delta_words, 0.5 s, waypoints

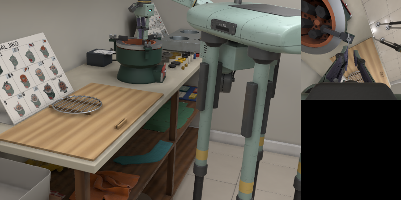R -21 350 1812, 0 100 0, 65 0 -76, 15. Base. Camera 606, 1 35 94, 100 -3 0

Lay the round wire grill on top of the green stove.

R left 112 down 54 near 136 ccw 12 B500500500
